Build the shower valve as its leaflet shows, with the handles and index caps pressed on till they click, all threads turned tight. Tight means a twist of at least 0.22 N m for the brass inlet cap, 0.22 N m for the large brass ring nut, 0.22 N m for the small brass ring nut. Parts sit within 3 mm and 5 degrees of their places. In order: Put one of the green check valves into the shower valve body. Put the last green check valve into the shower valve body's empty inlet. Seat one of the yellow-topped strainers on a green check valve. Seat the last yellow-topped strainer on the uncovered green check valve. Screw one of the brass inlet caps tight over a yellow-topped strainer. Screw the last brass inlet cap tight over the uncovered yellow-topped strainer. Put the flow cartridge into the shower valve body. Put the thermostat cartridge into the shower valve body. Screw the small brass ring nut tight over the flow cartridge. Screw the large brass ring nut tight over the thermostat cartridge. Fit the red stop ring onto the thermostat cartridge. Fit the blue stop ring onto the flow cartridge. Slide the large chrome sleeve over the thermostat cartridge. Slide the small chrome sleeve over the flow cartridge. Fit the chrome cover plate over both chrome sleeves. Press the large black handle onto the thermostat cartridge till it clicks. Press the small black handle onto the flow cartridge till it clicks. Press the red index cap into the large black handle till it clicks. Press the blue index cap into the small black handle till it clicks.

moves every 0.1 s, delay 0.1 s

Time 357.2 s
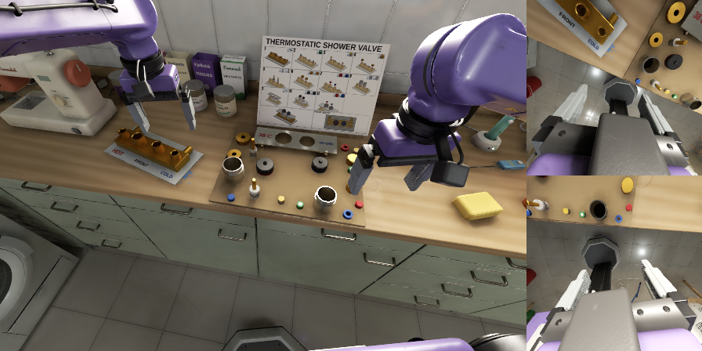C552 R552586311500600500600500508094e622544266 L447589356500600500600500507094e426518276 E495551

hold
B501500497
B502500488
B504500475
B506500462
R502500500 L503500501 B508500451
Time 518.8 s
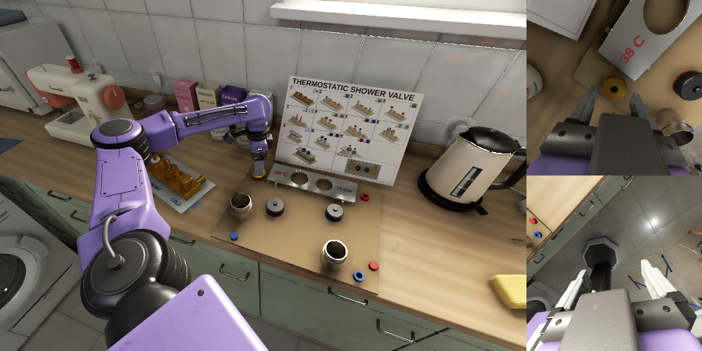C546 R595587238500600500567500426094e602546155 L496640395500600500513500401062e429575344 E547546

L500524501
L500516500
hold
hold
hold
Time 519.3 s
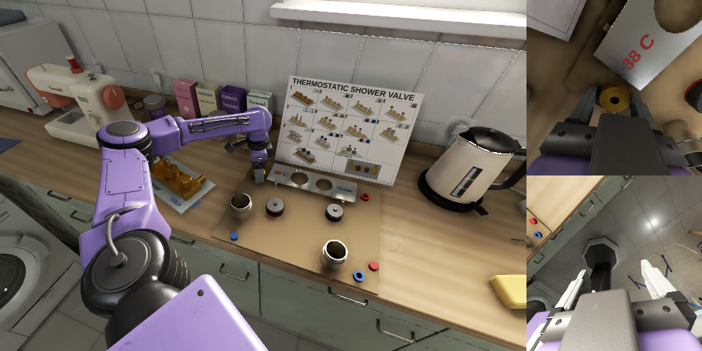C546 R595587238500600500568500426094e602546155 L496648395500600500512500401062e431577345 E547546

L499500499500500500477
hold
hold
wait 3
L500490500
L500478500500499500500
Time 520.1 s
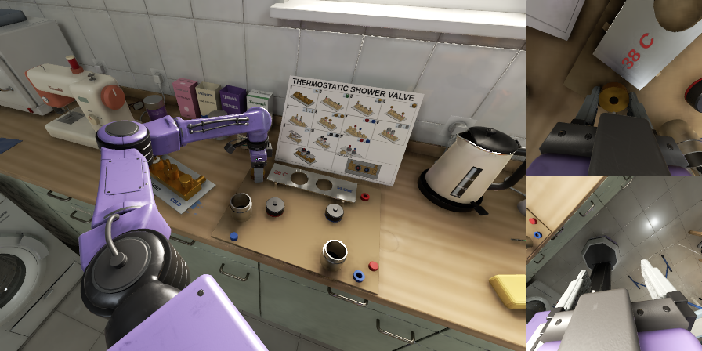C546 R595587238500600500567500426094e602546155 L495648395500600500512500401051e430577345 E547546

L498460497500496499500
L494447492500490500500
L485439484500479500500
L474438479499467500500
L459448478499454500500
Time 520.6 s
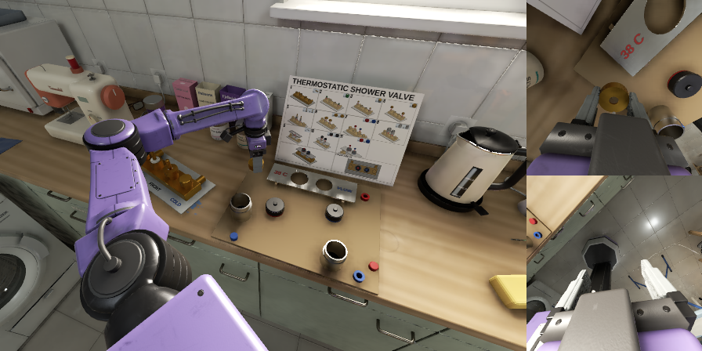C546 R595588238500600500567500426094e602546155 L494632393500600501523501403051e426574342 E547546

L448462480499445500500
L439479487499439501500e462512470
L435491493499436501500e465511468
L433497500499435501500e469508468
L433499504499434500500
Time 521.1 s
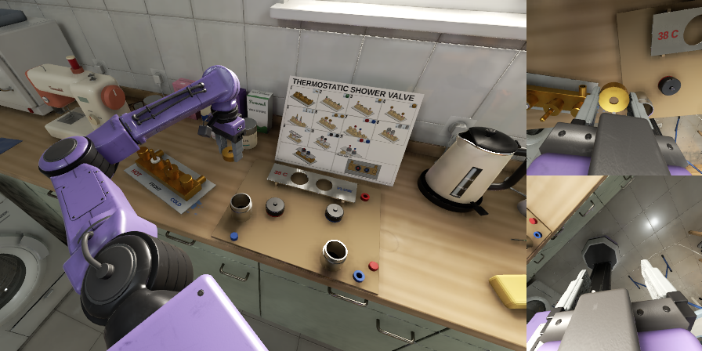C546 R595588238500600500567500426094e602546155 L473618386500600501584500445051e411578331 E547546

L433499508499434500500
L433500511500434500500
L433500513500435501500
L434500515500435501500
L435499516500435501500
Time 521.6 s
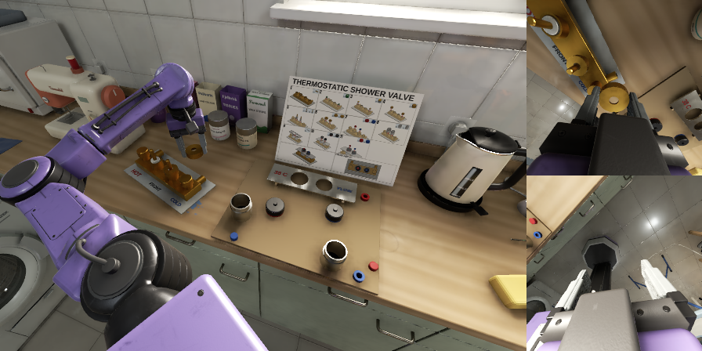C546 R595588238500600500567500426094e602546155 L445618389501600500593499537051e401580320 E547546

L436499517500436500500
L439499518500438501500
L443500518500442501500
L452501515501452501500
L463502512501463501500
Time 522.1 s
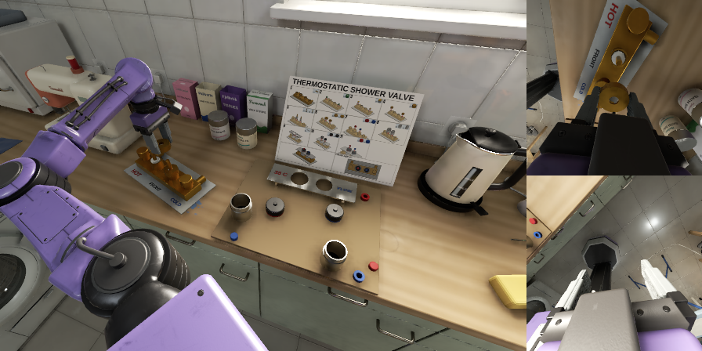C546 R595588238500600500567500426094e602546155 L419618397500600499527501596051e400577317 E547546

L477506508501477501500
L489509504500487500500
L496508502
hold
hold
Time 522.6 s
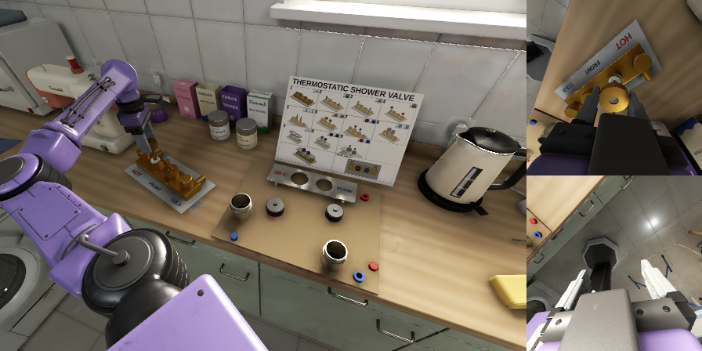C546 R595588238500600500567500426094e602546155 L409620400500600499491501600051e400576317 E547546

hold
L501501500
L501503500
L501507500
L500512500
L500518499e499506498
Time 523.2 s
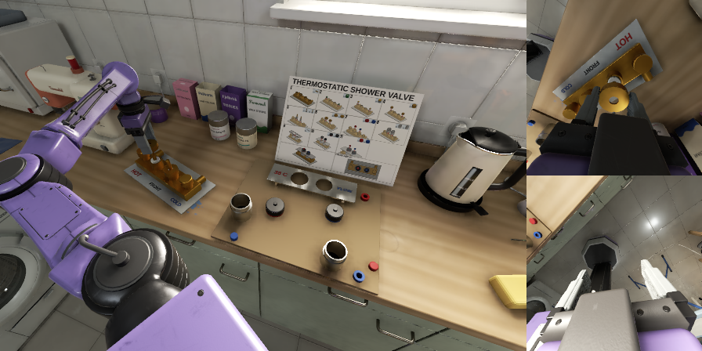C546 R595588238500600500568500426094e602546155 L409622400500600500491500600051e400576318 E547546

L500523499
L500526499
L500525500
L500522500
L500516500
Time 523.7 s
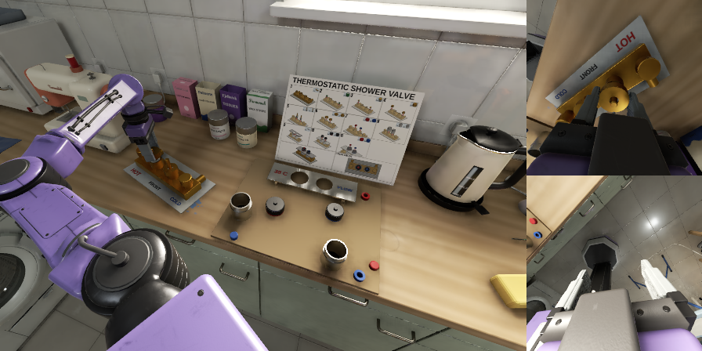C546 R595587238500600500567500426094e602546155 L409630400500600499491501600051e400577317 E547546

L500509499
L500504499
hold
hold
L500500500501525500500
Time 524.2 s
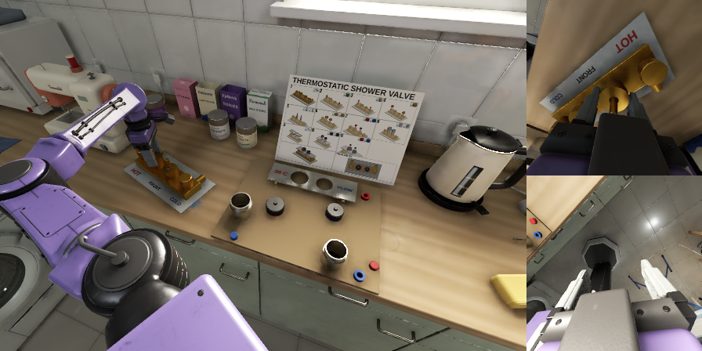C546 R595587238500600500567500426094e602546155 L408635400500600500491500600051e400578317 E547546

L500500500501549500500
L500500500501569500500
L500500500501574500500e500510498
L500500500501576500500
L500500499501576500500
